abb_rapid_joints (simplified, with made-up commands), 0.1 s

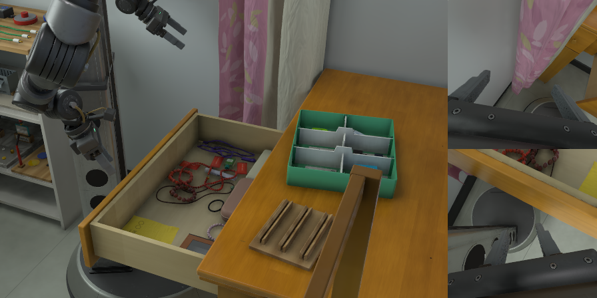R joints -27 25 -97 73 64 -25 -141, -64 -191 720, 42 10 -90, 24 -97 0, 47. L joints -58 30 -17 103 23 5 -158, 129 364 839, 77 -4 -64, -6 -100 -2, 110. Torso joints 938. Base. Camera 149 -1378 1526, 6 84 -54, 100 -7 0
T_ROB_R: MoveAbsJ [-26.9,25.3,-96.8,73.2,64.2,-24.9,-140.7], v10, fine, tool0;
T_ROB_R: g_MoveTo 46.9;
T_ROB_L: MoveAbsJ [-57.7,29.9,-16.7,103.4,23.0,4.6,-157.8], v10, fine, tool0;
T_ROB_L: g_MoveTo 110.0;
Set_torso [938.1];
Set_base [0.0,0.0,0.0];

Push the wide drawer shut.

T_ROB_R: MoveAbsJ [-24.3,25.6,-95.2,70.1,58.8,-24.7,-136.3], v200, fine, tool0;
T_ROB_L: MoveAbsJ [-57.7,29.9,-16.7,103.4,23.1,4.6,-157.9], v10, fine, tool0;
